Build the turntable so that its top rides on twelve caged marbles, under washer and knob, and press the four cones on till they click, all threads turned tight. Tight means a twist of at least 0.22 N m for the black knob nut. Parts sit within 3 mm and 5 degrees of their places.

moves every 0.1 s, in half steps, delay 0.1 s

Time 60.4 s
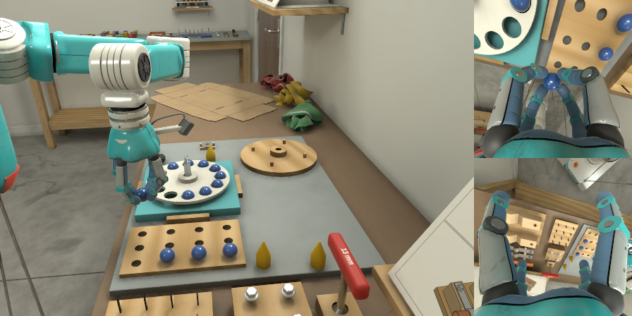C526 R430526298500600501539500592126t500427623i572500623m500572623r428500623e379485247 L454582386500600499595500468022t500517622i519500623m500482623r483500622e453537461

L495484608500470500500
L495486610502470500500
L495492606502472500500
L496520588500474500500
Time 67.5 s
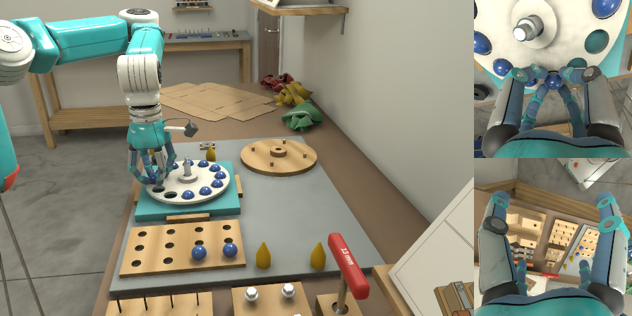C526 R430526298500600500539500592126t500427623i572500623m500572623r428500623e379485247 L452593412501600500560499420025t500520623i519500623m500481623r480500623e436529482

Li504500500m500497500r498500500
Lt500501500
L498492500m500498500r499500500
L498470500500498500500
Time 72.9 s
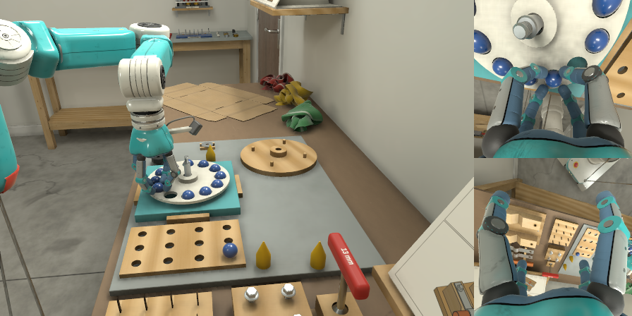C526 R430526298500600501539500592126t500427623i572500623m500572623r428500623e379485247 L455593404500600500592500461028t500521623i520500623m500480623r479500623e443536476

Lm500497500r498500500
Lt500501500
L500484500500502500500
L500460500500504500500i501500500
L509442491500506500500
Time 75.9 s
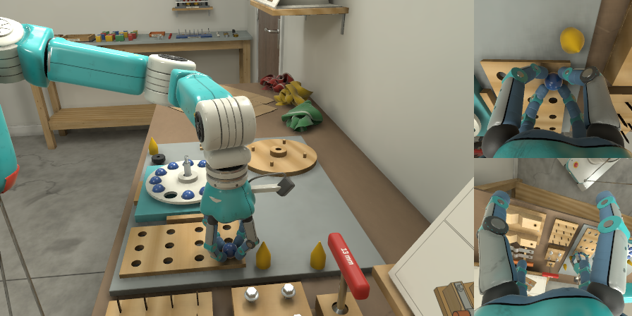C526 R430526298500600501539500592126t500427623i572500623m500572623r428500623e379485247 L492598361500600500579500438023t500519623i518500623m500482622r482500623e462546428

L498458500500510500500i496500499r505500498
L489440513500514500500
L470438536500518500500
L452450557500520500500t500497499
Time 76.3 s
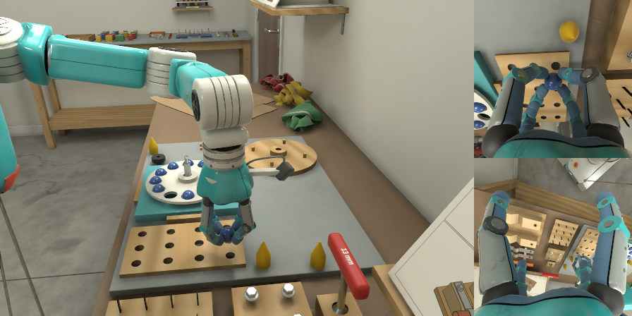C526 R430526298500600501539500592126t500427623i572500623m500572623r428500623e379485247 L490589363500600500573500432022t500518623i517500623m500482623r482500623e463543429

L443468571500522500500
L439480574500522500500
L435486576500522500500
L435488576500522502500
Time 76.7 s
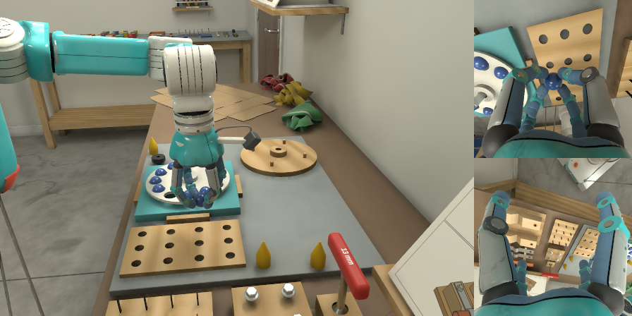C526 R430526298500600501539500592126t500427623i572500623m500572623r428500623e379485247 L476583380501600500560499420022t500518623i517500623m500482623r482500623e458538450

L435490578500524502500
L441504572500524500500
L448526561500520500500
L463542544502518502500
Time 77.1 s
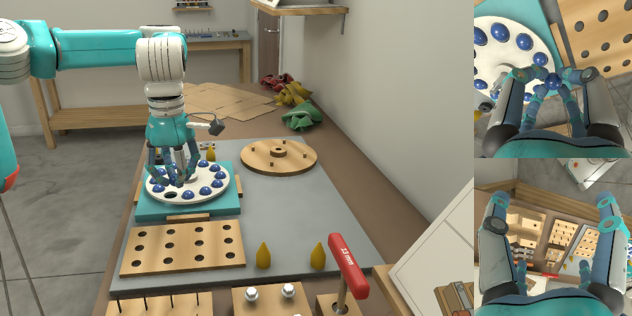C526 R430526298500600501539500592126t500427623i572500623m500572623r428500623e379485247 L465584394501600500547499412022t500518623i517500623m500482623r482500623e452535464

L485546519502516502500
L496538504500512500500
L500516500
L500502500500502500500
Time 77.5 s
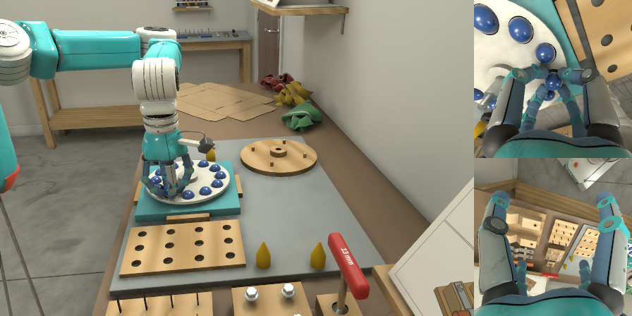C526 R430526298500600501539500592126t500427623i572500623m500572623r428500623e379485247 L462593398500600500537500407022t500518623i517500623m500482623r482500623e448538470

hold
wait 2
Lt500498499i497500499m500503499r503500499
L498498502t500499500i499500500m500501500r501500500
Lt500501500i501500500m500499500r499500500
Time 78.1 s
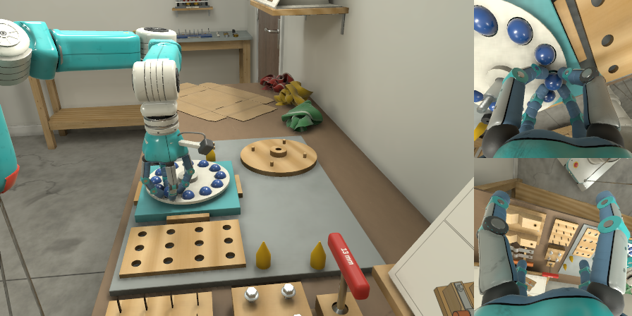C526 R430526298500600501539500592126t500427623i572500623m500572623r428500623e379485247 L462593398500600500537500407022t500518623i517500623m500482623r482500623e448538469

Lt500502500i502500500m500498500r498500500
L498494500t500503500i504500500m500496500r497500500
L498486500t500504500i505500500m500495500r496500500
L500462500t500512500i513500500m500488500r487500500
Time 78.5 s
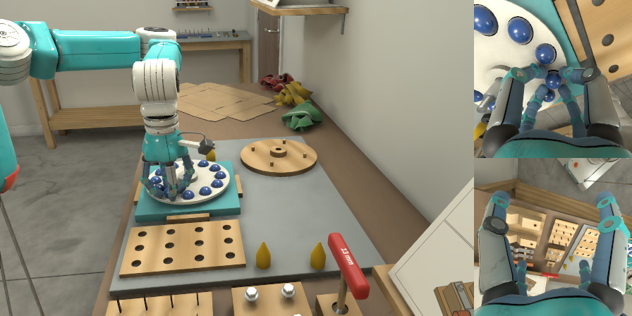C526 R430526298500600501539500592126t500427623i572500623m500572623r428500623e379485247 L462592398500600500537500407027t500521623i520500623m500480623r480500623e448538469

L502438502t500512500i513500500m500488500r487500500
L511422513500496500500m500490500
L524422528500492500500
L547448549500488500500
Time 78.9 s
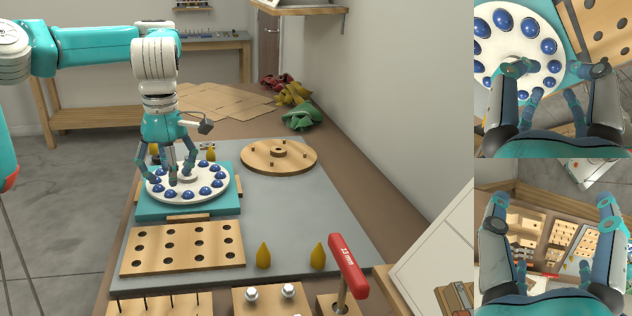C526 R430526298500600501539500592126t500427623i572500623m500572623r428500623e379485247 L463581399500600500538500408050t500532623i532500623m500469623r468500623e448532470

L568480567500488500500
L575500575500486500500
L577508575500484500500
L577508575500484498500
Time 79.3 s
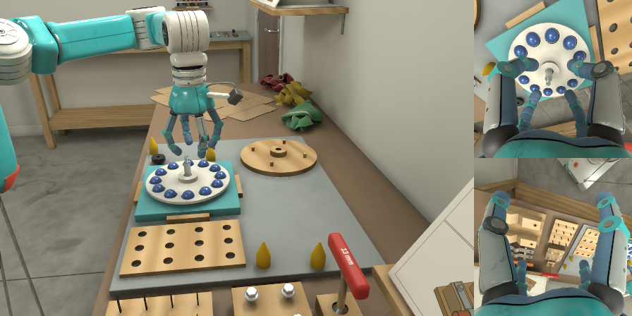C526 R430526298500600501539500592126t500427623i572500623m500572623r428500623e379485247 L478575414500600500548500412053t500533623i534500623m500466623r466500623e442526477

L577508577500484498500
L577508577500484500500
L577510575500484500500
L575510573502484498500
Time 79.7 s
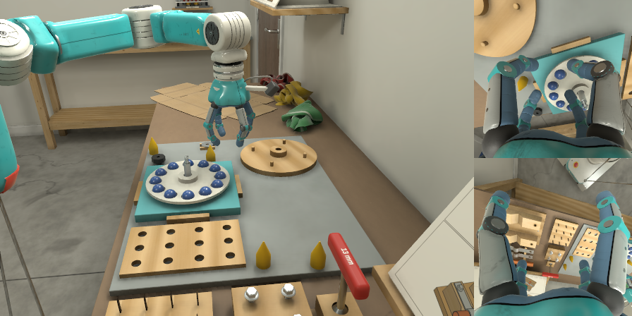C526 R430526298500600501539500592126t500427623i572500623m500572623r428500623e379485247 L496578430499600499558500419054t500533623i534500623m500466623r466500623e441527478

L575508575502484498500
L575510575500486498500
L574514571500486498500
L555522554500486500500
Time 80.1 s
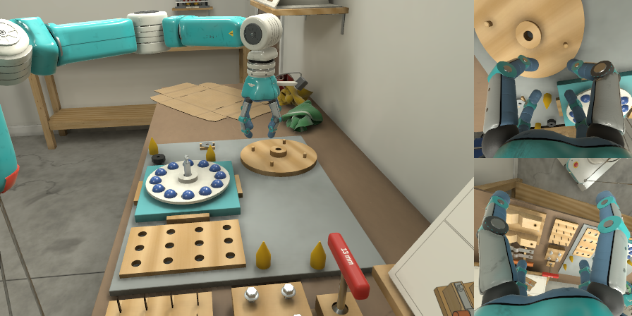C526 R430526298500600501539500592126t500427623i572500623m500572623r428500623e379485247 L513581446500600500567500426054t500533623i534500623m500466623r466500623e446530472

L534526534500490500500
L517518519502494498500
hold
L498498500
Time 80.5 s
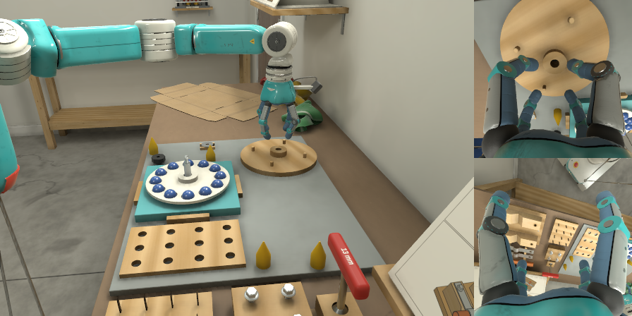C526 R430526298500600501539500592126t500427623i572500623m500572623r428500623e379485247 L519585453500600500572500430054t500533623i534500623m500466623r466500623e449533469

hold
L498502500
L502522496
L505546492
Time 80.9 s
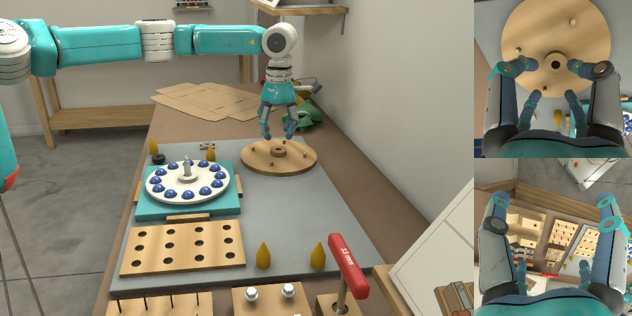C526 R430526298500600501539500592126t500427623i572500623m500572623r428500623e379485247 L520586453500600500572500430054t500533623i534500623m500466623r466500623e449534468

L502554494
L500548498
L498526500
hold
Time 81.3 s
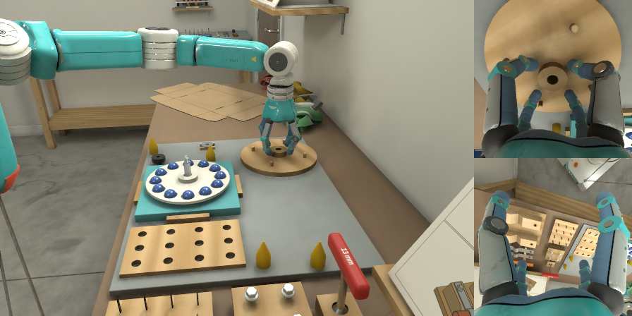C526 R430526298500600501539500592126t500427623i572500623m500572623r428500623e379485247 L520597451500600500572500430054t500533623i534500623m500466623r466500623e449538467

hold
hold
Lt500495500i495500500m500505500r505500500
hold
Lt500495500i495500500m500505500r505500500
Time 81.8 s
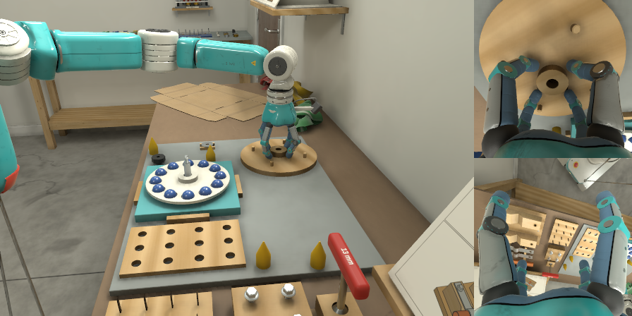C526 R430526298500600501539500592126t500427623i572500623m500572623r428500623e379485247 L520598451500600500572500430047t500530623i531500623m500469623r469500623e449538467

Lt500495500i495500500m500505500r505500500
Lt500496500i495500500m500505500r505500500
Lt500498499i497500499m500503499r503500499
Lt500494498i491500497m500508497r509500497
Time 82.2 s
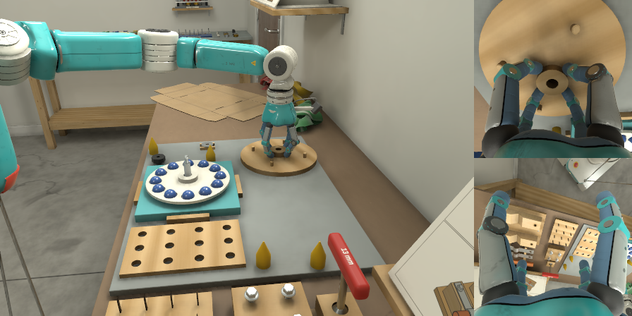C526 R430526298500600501539500592126t500427623i572500623m500572623r428500623e379485247 L520598451500600500572500430039t500526623i527500623m500473623r474500623e449538467

Lt500491496i486500495m500513495r513500495
L498482500
L498456500r511500496
L492428495498502500500t500491497i487500495m500513495
L481412487498506500500
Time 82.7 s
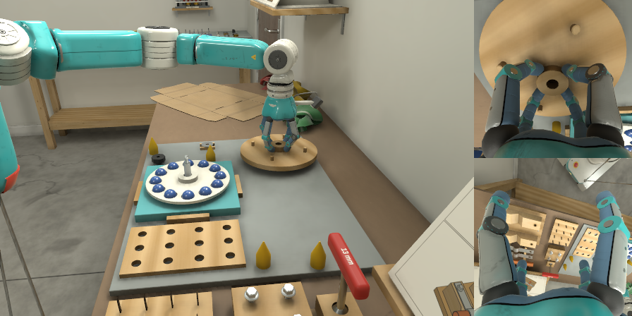C526 R430526298500600500539500592126t500427623i572500623m500572623r428500623e379485247 L520592451500600500572500430036t500524622i525500623m500475622r476500622e449537467

L462418471500510500500t500490496i485500494m500515494r513500494
L437442456500512500500t500489495i483500492m500516493r515500493
L421464445500512500500t500488495i482500492m500517493r516500493
L416474440500514500500
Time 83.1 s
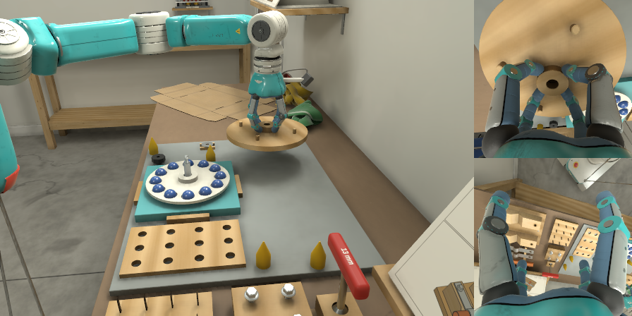C526 R430526298500600501539500592126t500427623i572500623m500572623r428500623e379485247 L510578444500600500566500425035t500524622i525500622m500475622r476500622e445529473

L414476438500516500500
L416476438500516500500
L418478441498514502500
L416476438498514502500
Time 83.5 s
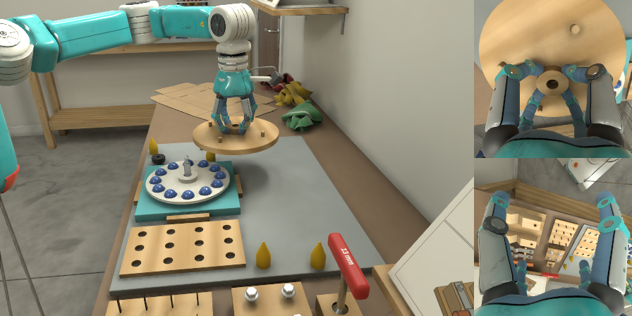C526 R430526298500600501539500592126t500427623i572500623m500572623r428500623e379485247 L492574431501600501557500418035t500524622i525500622m500475622r476500622e439524480

L416478438500514500500
L416482438500514500500
L429494447498512500500
L448512463498510502500e506502494
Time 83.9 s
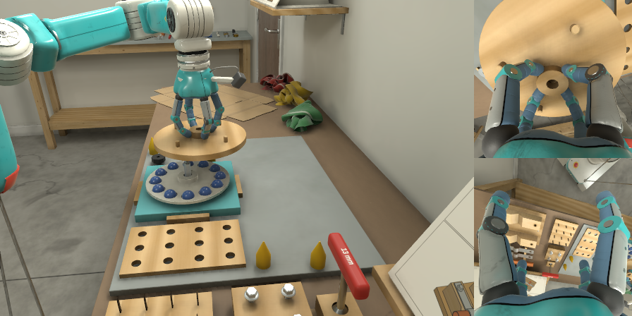C526 R430526298500600501539500592126t500427623i572500623m500572623r428500623e379485247 L474570418501600500548500412035t500524622i525500622m500475622r476500622e437521481

L469518480500508502500
hold
hold
L500496500
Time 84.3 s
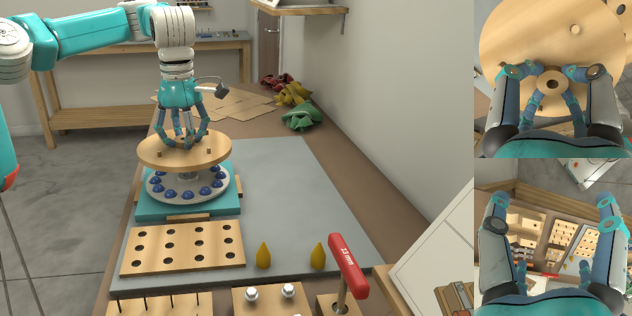C526 R430526298500600501539500592126t500427623i572500623m500572623r428500623e379485247 L468573414500600500544500410035t500524622i525500622m500475622r476500622e438522480

hold
L498506500
L498522500
L500536500
L500540500500502500500
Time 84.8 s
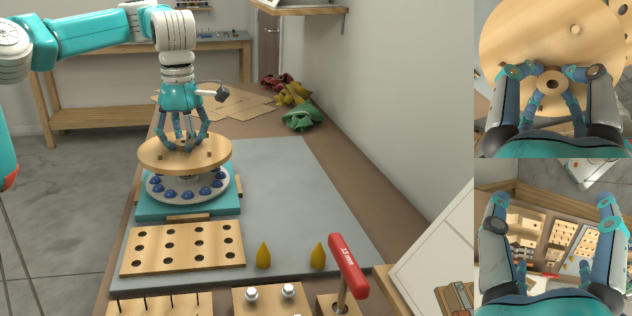C526 R430526298500600501539500592126t500427623i572500623m500572623r428500623e379485247 L468576414500600500544500410035t500524622i525500622m500475622r476500622e438523480

L498540502
L498538502
L498526500
L500510500
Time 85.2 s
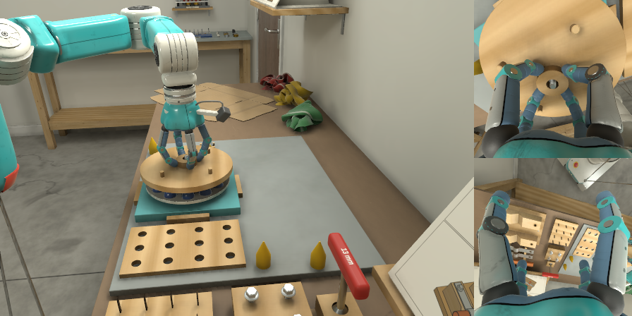C526 R430526298500600501539500592126t500427623i572500623m500572623r428500623e379485247 L468586414500600500543500410035t500524622i525500622m500475622r476500622e439528480

hold
hold
Lt500491497i487500495m500513495r512500496
Lt500497499i495500499m500505499r504500499
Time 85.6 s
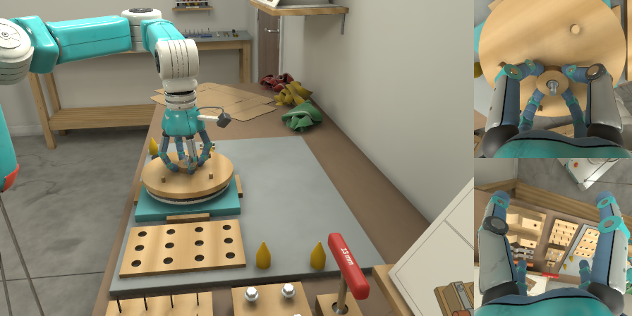C526 R430526298500600501539500592126t500427623i572500623m500572623r428500623e379485247 L469587414500600500544500410035t500524622i525500622m500475622r476500622e439528480

Lt500501500i501500500m500499500r499500500
L498498500t500502500i502500500m500498500r498500500
Lt500503500i503500500m500497500r497500500
Lt500503500i503500500m500497500r497500500
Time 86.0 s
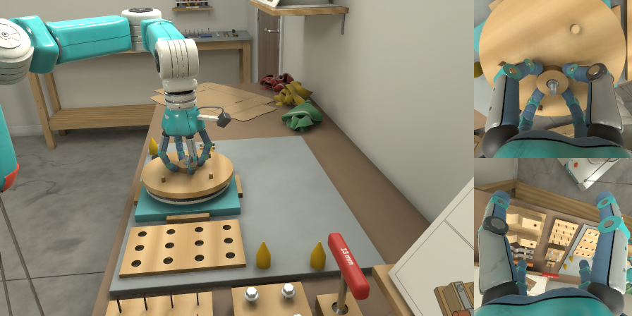C526 R430526298500600501539500592126t500427623i572500623m500572623r428500623e379485247 L469587414500600500544500410039t500526623i527500623m500473623r474500622e439528480

Lm500498500
hold
L498494502
L498480502
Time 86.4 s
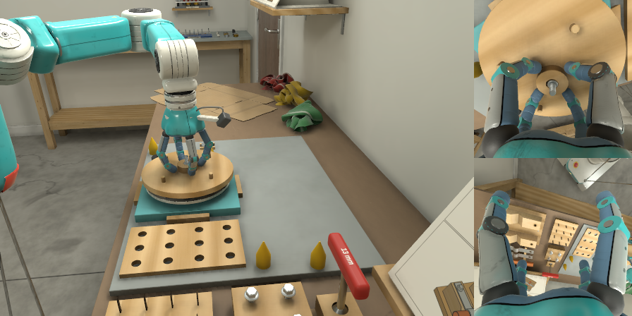C526 R430526298500600501539500592126t500427623i572500623m500572623r428500623e379485247 L469587414500600500544500410044t500529623i529500623m500471623r472500622e439528480

L498466500t500501500m500499500r499500500
L498458500i501500500r498500500
L500460500t500502500m500498500
L498474500
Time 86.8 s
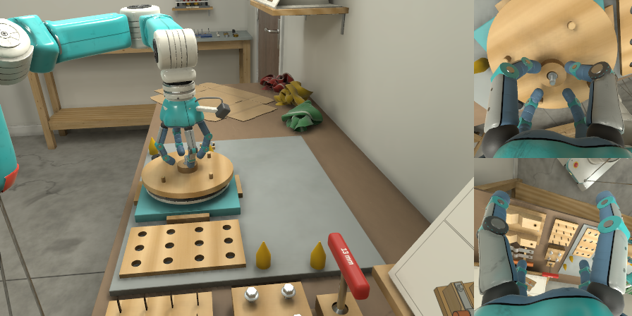C526 R430526298500600501539500592126t500427623i572500623m500572623r428500623e379485247 L468581414500600500543500410046t500530623i530500623m500470623r471500623e438526480

hold
Li501500500
hold
Lm500500501r499500501
Lt500506502i510500503m500494502r492500502
Lt500520504i530500502m500481504r474500504
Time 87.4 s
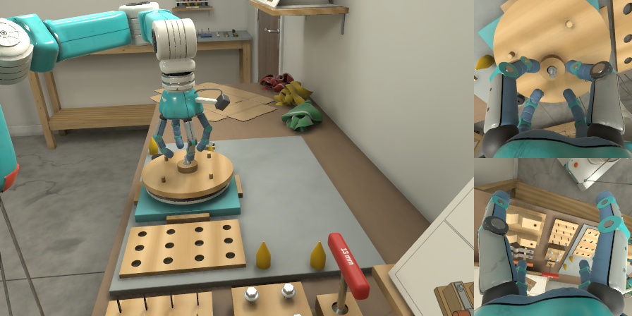C526 R430526298500600501539500592126t500427623i572500623m500572623r428500623e379485247 L468578414500600500544500410051t500532623i533500624m500467624r467500624e438525480

L500496502t500531503i545500496m500468502r450500495
Lt500533498i548500488m500466498r447500485
Lt500522496i537500484m500476496r461500483
L498498500t500511497
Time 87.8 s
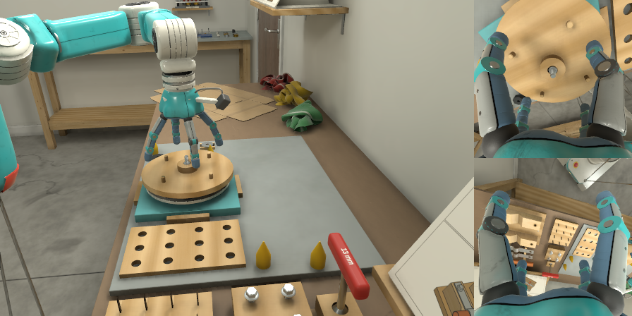C526 R430526298500600501539500592126t500427623i572500623m500572623r428500623e379485247 L469578414500600500544500410117t500566625i581500619m500435626r418500618e438524480

Li511500492r491500493
hold
L498496502t500496500m500504500
L499484510t500488500m500512500
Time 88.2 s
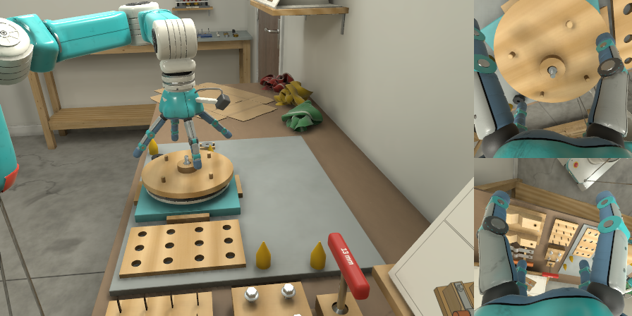C526 R430526298500600501539500592126t500427623i572500623m500572623r428500623e379485247 L468578414500600500544500410126t500572623i596500609m500428623r405500609e438525480

L500474524t500488500
L503478546500504500500t500490499m500510499
L504488566500508500500t500494499m500510499
L505496576500510498500t500495500m500511500
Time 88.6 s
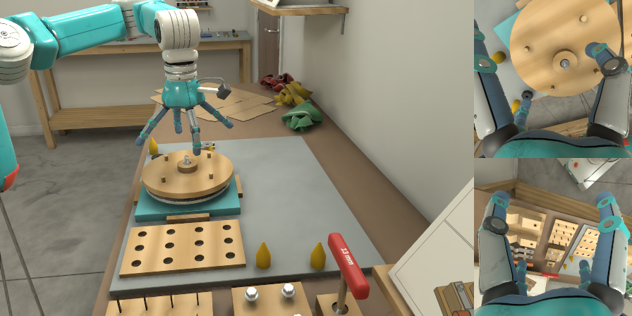C526 R430526298500600501539500592126t500427623i572500623m500572623r428500623e379485247 L469575421500600500542500409103t500558623i596500608m500442623r404500608e434520483

L505502578500512498500t500495500m500512500
L505506576500514500500t500494500m500512498
L505506576500514500500t500493500m500512495
L505506580500514500500t500492500m500512491
